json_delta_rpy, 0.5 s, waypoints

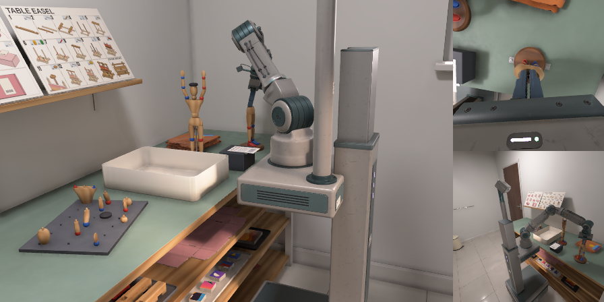R 416 -497 216, 24 7 -97, 26 -96 0, 4. Base. Camera -361 1367 564, 42 -86 -27, -90 -43 -3

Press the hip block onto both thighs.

{"arm": {"position": {"x": -1.0, "y": -0.2, "z": 0.9}, "rotation": {"roll": 0.0, "pitch": 0.5, "yaw": 0.0}, "grip": 0.18}}
